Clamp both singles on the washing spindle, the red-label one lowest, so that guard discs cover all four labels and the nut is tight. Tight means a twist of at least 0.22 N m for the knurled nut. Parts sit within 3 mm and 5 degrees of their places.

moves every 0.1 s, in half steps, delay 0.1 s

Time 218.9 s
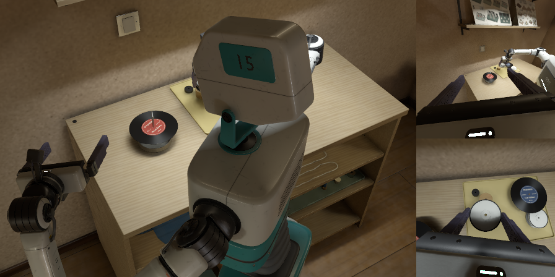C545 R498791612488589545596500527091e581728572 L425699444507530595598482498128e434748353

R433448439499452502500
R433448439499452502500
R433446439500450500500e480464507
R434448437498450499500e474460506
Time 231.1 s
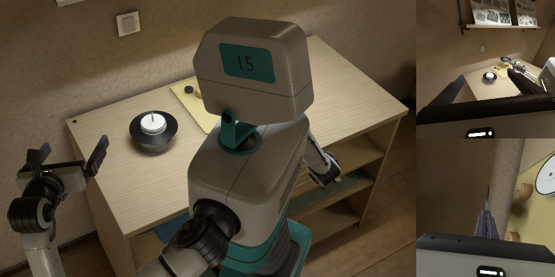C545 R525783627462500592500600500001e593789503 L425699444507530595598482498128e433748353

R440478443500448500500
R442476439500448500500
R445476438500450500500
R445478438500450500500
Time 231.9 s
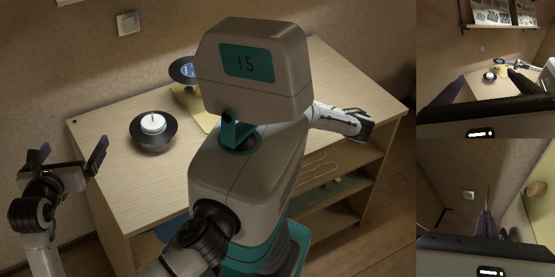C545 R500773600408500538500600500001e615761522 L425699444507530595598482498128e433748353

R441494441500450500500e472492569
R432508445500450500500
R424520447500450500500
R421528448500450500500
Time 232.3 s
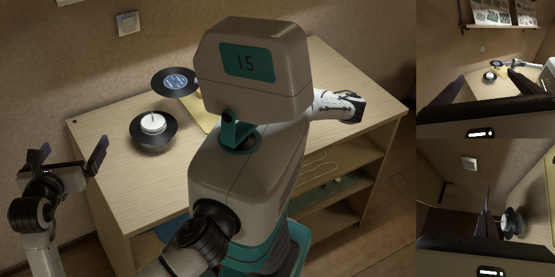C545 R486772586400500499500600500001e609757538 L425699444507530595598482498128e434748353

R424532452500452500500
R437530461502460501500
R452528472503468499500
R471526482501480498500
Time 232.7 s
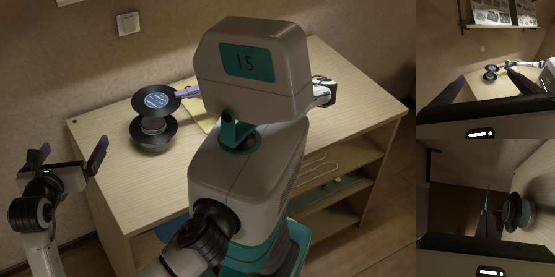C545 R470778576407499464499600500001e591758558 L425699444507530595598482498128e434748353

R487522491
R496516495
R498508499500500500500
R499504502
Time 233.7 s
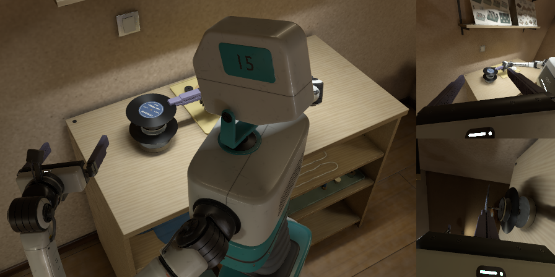C545 R466784573411500455500600500001e584761561 L425699444507530595598482498128e434748353

R501506503
R501510503
R502514501
R500520500
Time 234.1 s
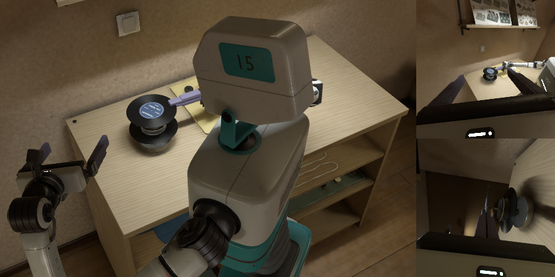C545 R466785574411500455500600500001e583761561 L425699444507530595598482498128e434748353

R500526500
R500532500
R500536500
R500534500
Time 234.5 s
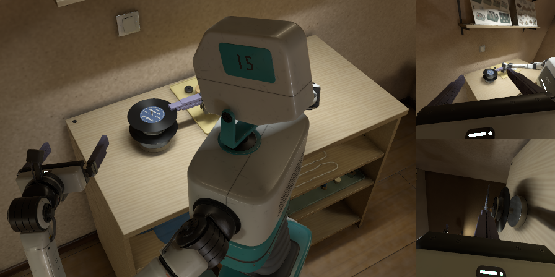C545 R466791574411500455500600500001e581765560 L425699444507530595598482498128e434748353

R500528500
R500520500
R500512500
hold
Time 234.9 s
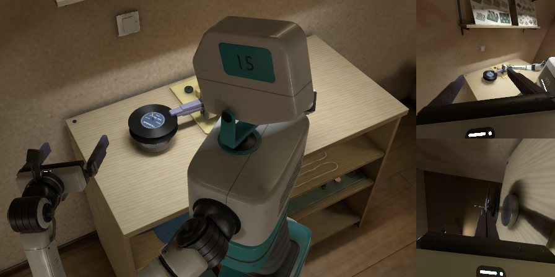C545 R466797574411500455500600500001e579768558 L425699444507530595598482498128e434748353

hold
hold
R500500500500500500514
R500500500500500500512
hold
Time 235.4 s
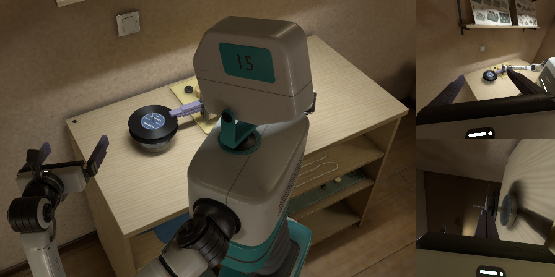C545 R466798574411500455500600500001e578769558 L425699444507530595598482498128e434748353

hold
hold
hold
R504500502
R512500507
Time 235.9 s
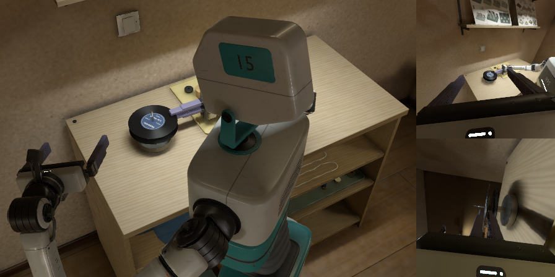C545 R466798574411500455500600500013e578769558 L425699444507530595598482498128e434748353

R525496513
R536492517
R545480518499498497500
R547458514501496494500
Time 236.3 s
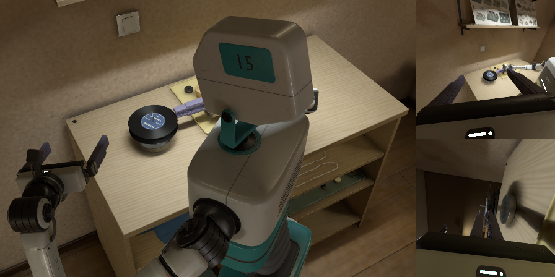C545 R471797576411500455500600500013e581766559 L425699444507530595598482498128e434748353

R547446505505492487500
R548448487507486474500e544408519
R549464481511484463540e536416513
R552492485513484455540e530440500
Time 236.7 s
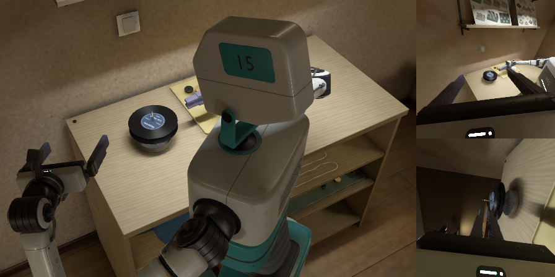C545 R482787577414512450512599504013e590751562 L425699444508530595598482498128e433748353

R559516496516488450540e522472494
R566536513518496446540e518498487
R571550532521504445540e512514486
R574554549522510446540e509516487
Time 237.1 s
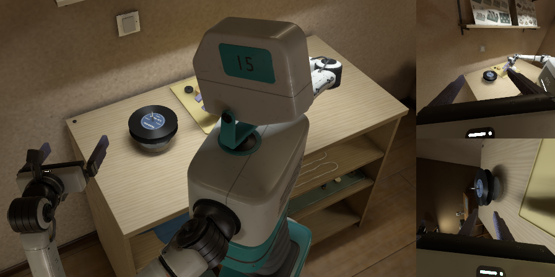C545 R495789577430548448547587517054e596743561 L425699444507530595598482498128e433748353

R575554559523516449538e508512489
R577550567525522450500e506514489
R581544573526526453500e506514489
R582536579528530456500e507516488
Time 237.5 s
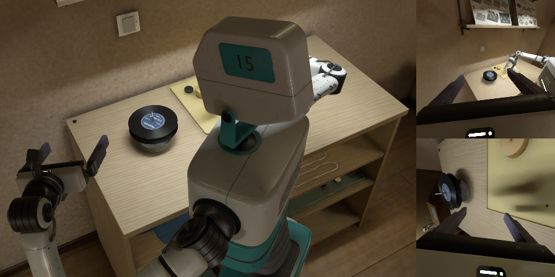C545 R511800589450580466578558523112e598746558 L425699444507530595598482498128e434748353

R583526581529534459500e508512489
R585516582530538462500e506512489
R588508582531538464500
R589496583533540468500e508506489
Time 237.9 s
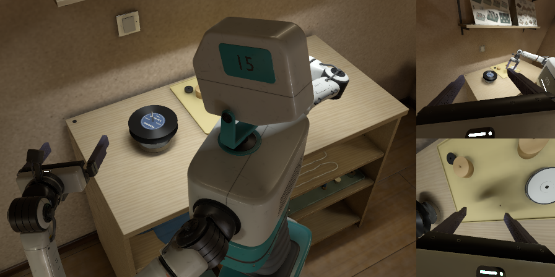C545 R530806606474596495596527509112e599749556 L425699444507530595598482498128e433748353

R591486579534540471500e507514488
R587480574534540475500e507512488
R578488562530538478500
R560506548526530482500
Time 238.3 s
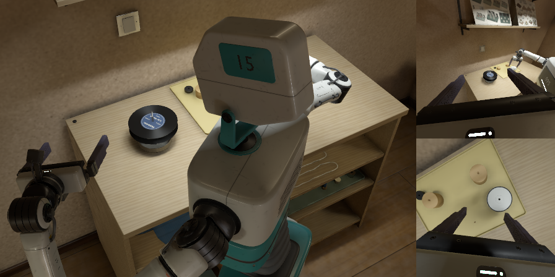C545 R551802625501596526598505481112e601750553 L425699444507530595598482498128e434748353

R538520534518520487500
R519524519510512494500
R505518507505506498500
R502510501
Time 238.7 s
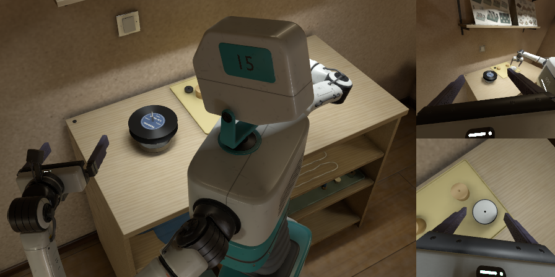C545 R558805631512593536595500468112e602750553 L425699444507530595598482498128e434748353

R500504500
hold
hold
R499506502
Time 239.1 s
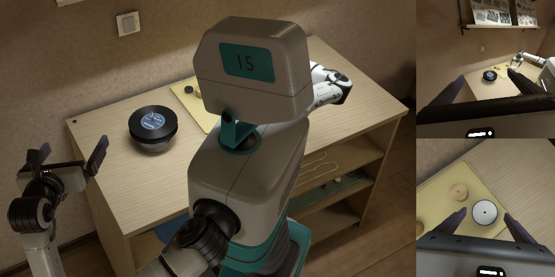C545 R558807631512592537594500467112e602751552 L425699444507530595598482498128e434748353

R501514503
R502524505501500498500
R501532507
R501532507
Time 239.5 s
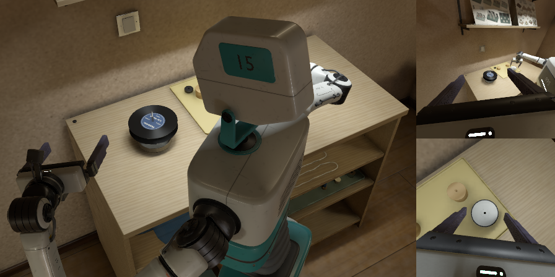C545 R558811632513592537594500467112e601751553 L425699444507530595598482498128e434748353

R501530507500500500500
R500522504
R501514503
hold
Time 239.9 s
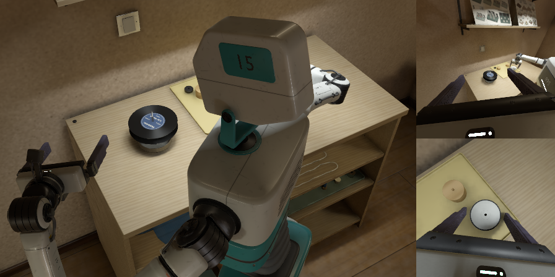C545 R559817633513592537594499467112e600751553 L425699444507530595598482498128e434748353

hold
R500500500500500500468
hold
hold
hold
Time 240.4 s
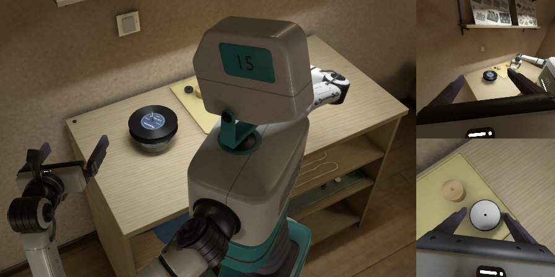C545 R559817633513592537594499467111e600752553 L425699444507530595598482498128e434748353

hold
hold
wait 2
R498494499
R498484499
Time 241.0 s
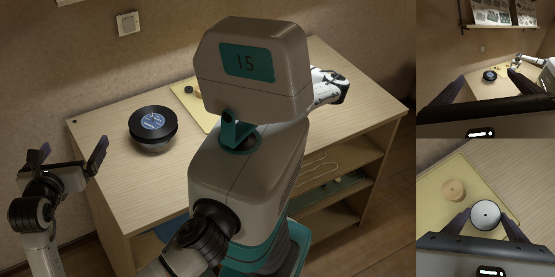C545 R559817633513592537594499467091e600752553 L425699444507530595598482498128e434748353

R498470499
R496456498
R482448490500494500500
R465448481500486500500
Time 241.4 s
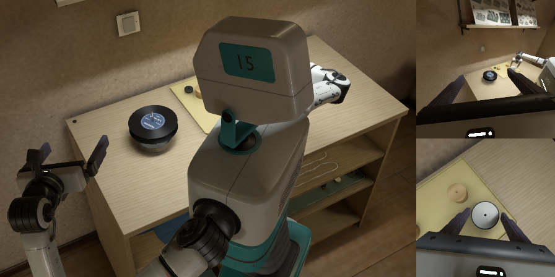C545 R557808632512592537595500469092e601751553 L425699444507530595598482498128e434748353

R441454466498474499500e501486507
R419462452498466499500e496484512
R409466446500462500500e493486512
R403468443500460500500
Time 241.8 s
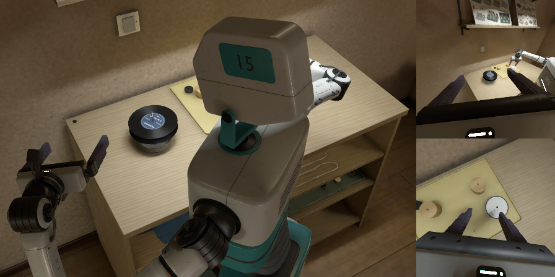C545 R543799624505592539599499489080e600748555 L425699444507530595598482498128e433748353

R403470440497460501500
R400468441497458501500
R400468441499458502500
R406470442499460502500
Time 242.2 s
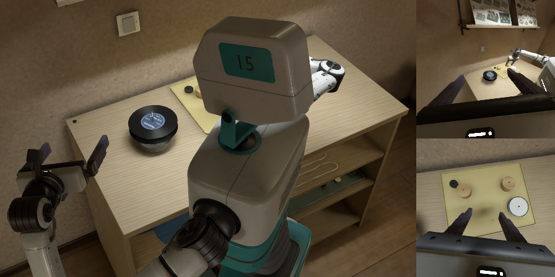C545 R521792611493592538598499520080e596744560 L425699444507530595598482498128e434748353

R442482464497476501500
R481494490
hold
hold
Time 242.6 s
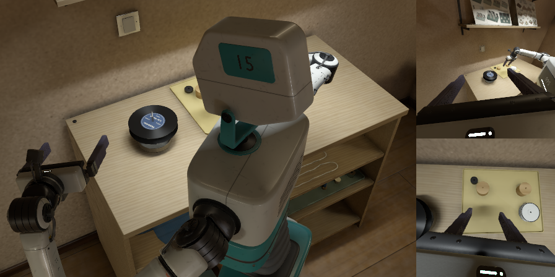C545 R511789605487592536594499534080e592739565 L425699444507530595598482498128e434748353

hold
R512502507500504500532
R530506516500508500500
R555514530500514500500
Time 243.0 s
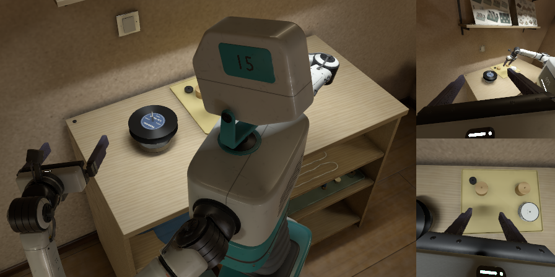C545 R513789606488592536595500532080e592740564 L425699444507530595598482498128e434748353

R574518540500518500500
R588520548500522500500
R597522552503524499500
R599522552503524499500e530522462
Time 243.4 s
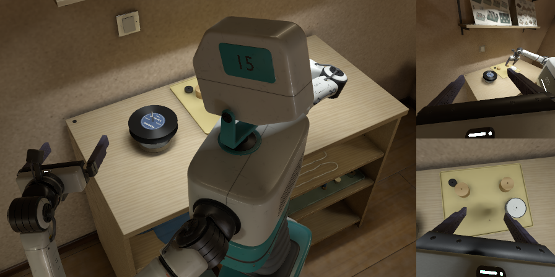C545 R533794617494592538599500516112e600750555 L425699444507530595598482498128e434748353

R598522551501524498500
R590524549501524498500
R579530543502520501500
R557534533502516501500
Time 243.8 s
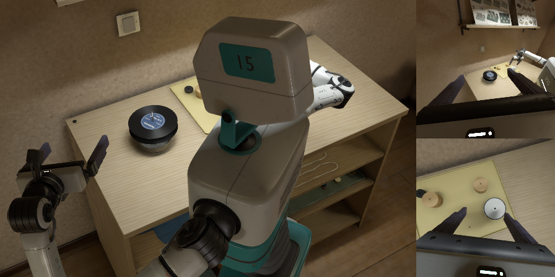C545 R551799626500592538600500501112e603752550 L425699444507530595598482498128e434748353

R535536524501510498500
R515530515501506498500
R503520506
R499510502
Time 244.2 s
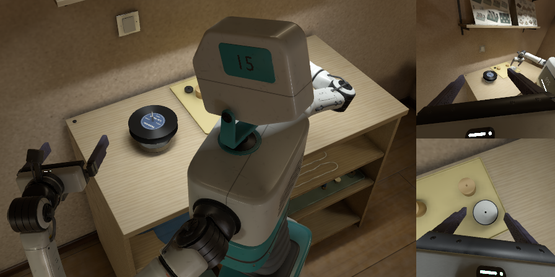C545 R557806631502592538600500494112e604754548 L425699444507530595598482498128e434748353

hold
hold
hold
R501506503
R501514503
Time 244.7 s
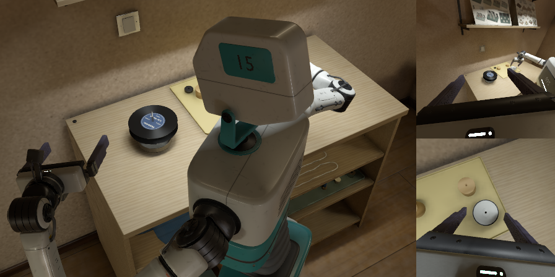C545 R557807631502592539600500494112e604755548 L425699444507530595598482498128e434748353

R502524505
R502530505
R501532507
R502530505
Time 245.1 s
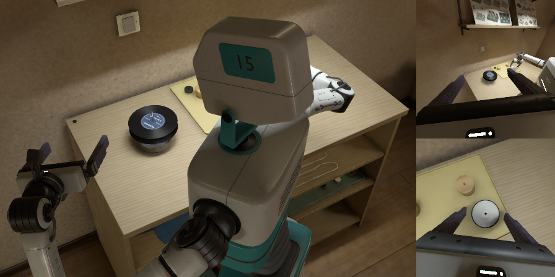C545 R558813632503592539600500494112e603755548 L425699444507530595598482498128e434748353

R500522504
R499514502
R499506502
hold
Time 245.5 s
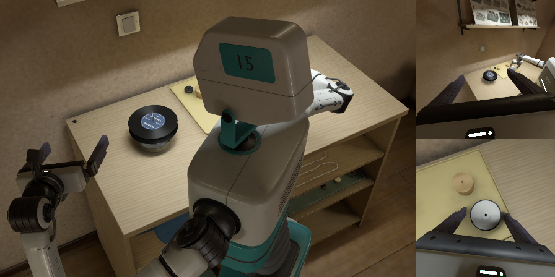C545 R558817633502592539600500494112e603756548 L425699444507530595598482498128e434748353

R500500500
R500500500500500500468
hold
hold
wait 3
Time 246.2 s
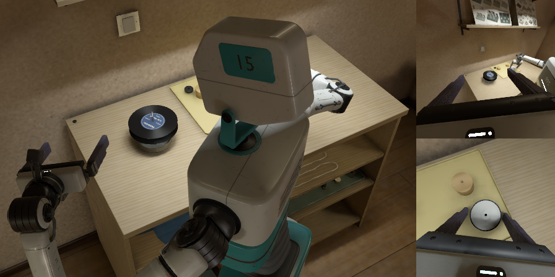C545 R558817633502592539600500494093e603756548 L425699444507530595598482498128e434748353

hold
hold
R500494500
R500484500
R498470499
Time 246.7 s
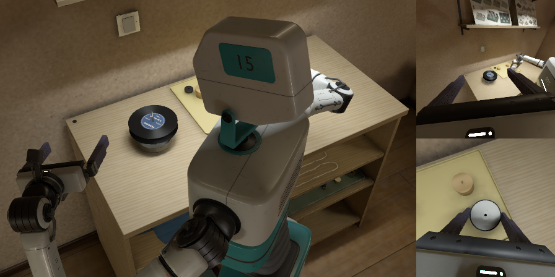C545 R558816633502592539600500494091e603756548 L425699444507530595598482498128e434748353

R495456497500498500500
R483448489500494500500
R468446480500488500500e503484506
R443454467500480500500
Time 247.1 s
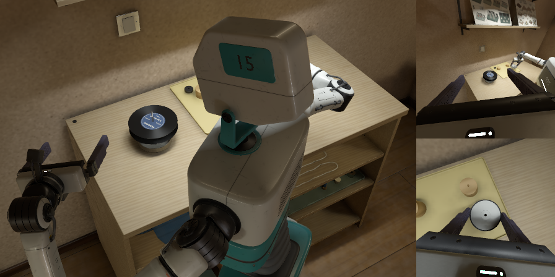C545 R555806632501592539600500497091e603755549 L425699444507530595598482498128e434748353

R419462452500474500500
R407466445500468500500
R404468441500466500500
R403466440500466500500
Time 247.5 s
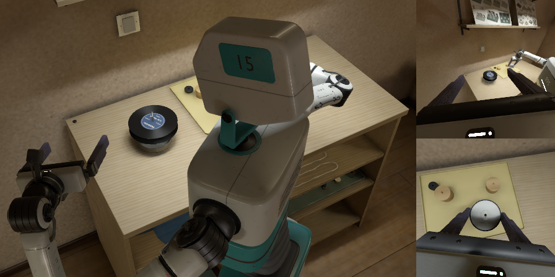C545 R537798621493592539598500519091e602752551 L425699444507530595598482498128e433748353

R403468440497466501500
R403468440497466501500e472464539
R404468439499466502500e469456540
R404468439499466502500
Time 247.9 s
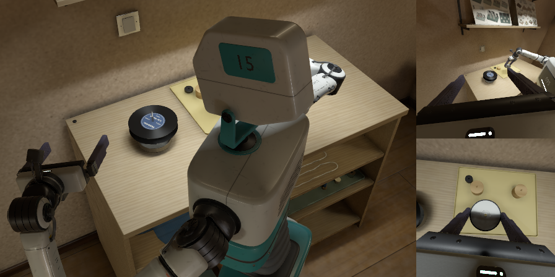C545 R515790608484592536590499543091e597746559 L425699444507530595598482498128e434748353

R403468440499466502500
R403466440500464500500
R404466439500464500500
R402466438499466502500
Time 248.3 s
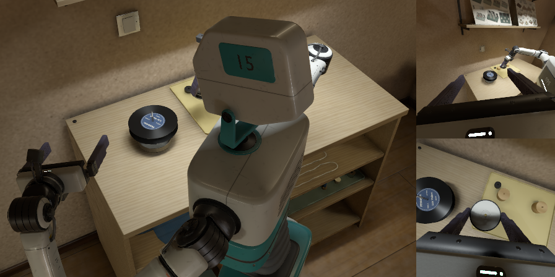C545 R494783594475592530575499566091e587734569 L425699444507530595598482498128e434748353

R404468439497466501500
R405472440497466501500
R403478440499466502500e420432514
R404490441499466502500
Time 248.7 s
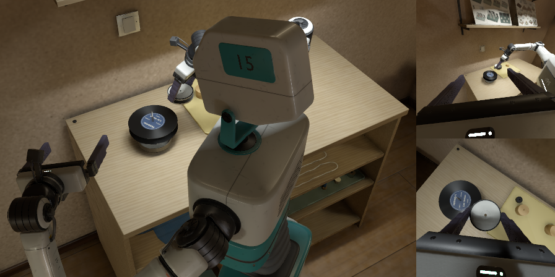C545 R473777580469592522556499583091e570714575 L425699444507530595598482498128e434748353

R408498443498468504500
R419502452500472504500
R436506463501478503500e439464492
R460510478499486502500e461476492
